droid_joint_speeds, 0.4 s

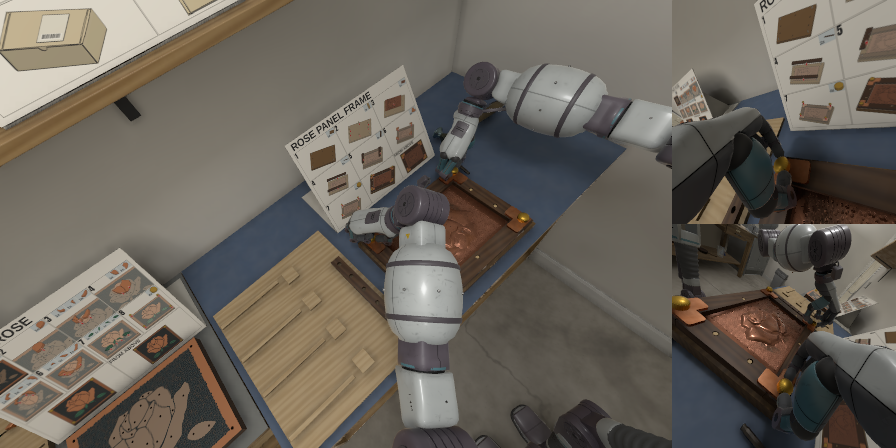R joints 61 25 -45 52 88 -88 -94, 757 -187 846, -1 6 -100, -28 96 6, 10, tips 24 36 134, 26 79 135, 9 54 93. L joints 36 16 -36 94 -11 -97 74, 711 139 848, 4 3 -100, -71 -70 -5, 12, tips 24 -34 134, 26 -79 135, 9 -54 92. Torso joints 558. Base. Camera 341 328 1607, 52 -16 -84, -52 -84 -16

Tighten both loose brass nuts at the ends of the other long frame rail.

[-0.48, 0.32, 0.23, 0.88, -0.46, 0.99, 1.76, 1.00, 0.003, 0.003, -0.004, 0.003, -0.005, -0.005, 0.000, -0.003, -0.008, 0.01, 0.52, -0.13, 0.20, 0.94, 1.03, -1.19, 1.00, 0.003, -0.015, -0.003, 0.004, 0.009, -0.005, 0.000, 0.003, -0.009, 0.000, 0.000, 0.000, 0.000]
